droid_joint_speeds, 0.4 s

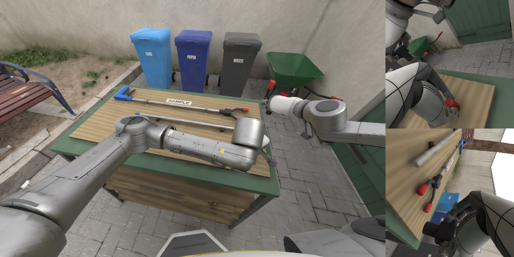R joints 25 100 -54 122 -24 -21 48, 599 -436 983, 76 -40 -51, 49 87 4, 34, tips 14 24 134, 26 73 136, 8 74 136, -11 47 60. L joints 73 2 -78 109 37 -78 63, 403 -288 890, 0 0 -100, -54 84 0, 5, tips 16 -34 134, 17 -65 135, 7 -47 75, -11 -44 66. Torso joints 672. Base. Camera 134 -13 1371, 68 -8 -73, -12 -99 0

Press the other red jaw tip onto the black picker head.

[-0.01, -0.01, 0.00, 0.00, -0.01, 0.00, 0.01, 0.82, 0.000, 0.000, 0.000, 0.000, 0.000, 0.000, 0.000, 0.000, 0.000, 0.000, 0.000, 0.000, 0.19, 0.03, 0.19, 0.10, 0.21, -0.13, 0.02, 1.00, 0.000, -0.001, 0.000, 0.000, 0.000, 0.000, 0.000, 0.000, -0.010, 0.000, -0.003, -0.012, 0.004, 0.000, 0.000, 0.000]
